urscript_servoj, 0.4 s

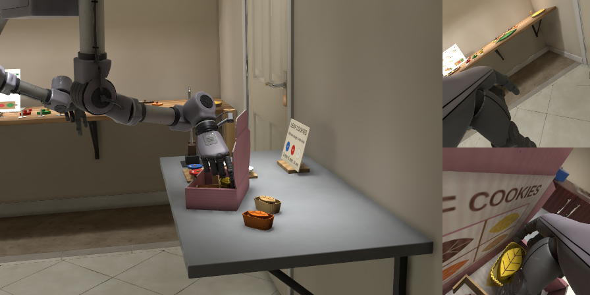R joints -8 -6 85 -43 -89 127, 320 -343 850, 15 -8 -99, -47 -88 0, 51, tips 15 1 124, 25 91 126, 5 44 68, -12 41 61, -27 38 55. L joints -32 29 98 -25 -48 93, 302 509 892, 18 6 -98, -54 -83 -15, 55, tips 15 1 125, 25 -94 126, 5 -44 74, -11 -40 66, -27 -38 59. Torso joints 623. Base. Camera -575 -1410 1247, 62 75 -21, 77 -64 -3
servoj([-0.1354, -0.1114, 1.4763, -0.7504, -1.5569, 2.2082]) # right
rq_move(119) # right
set_thumb([0.015, 0.001, 0.124]) # right
set_index([0.025, 0.091, 0.126]) # right
set_middle([0.005, 0.044, 0.068]) # right
set_ring([-0.012, 0.041, 0.061]) # right
set_little([-0.027, 0.038, 0.055]) # right
servoj([-0.5594, 0.5054, 1.7178, -0.4404, -0.8327, 1.6308]) # left
rq_move(109) # left
set_thumb([0.015, 0.001, 0.125]) # left
set_index([0.025, -0.094, 0.126]) # left
set_middle([0.005, -0.044, 0.074]) # left
set_ring([-0.011, -0.040, 0.066]) # left
set_little([-0.027, -0.038, 0.059]) # left
set_torso([0.623])
set_base([0.000, 0.000, 0.0000])

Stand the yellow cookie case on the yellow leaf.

servoj([-0.1385, -0.0947, 1.4246, -0.7460, -1.4888, 2.2067]) # right
rq_move(159) # right
set_thumb([0.016, 0.007, 0.125]) # right
set_index([0.024, 0.086, 0.126]) # right
set_ring([-0.011, 0.041, 0.061]) # right
set_little([-0.027, 0.038, 0.054]) # right
rq_move(110) # left
set_index([0.025, -0.093, 0.126]) # left
set_ring([-0.011, -0.040, 0.065]) # left
set_little([-0.027, -0.038, 0.060]) # left
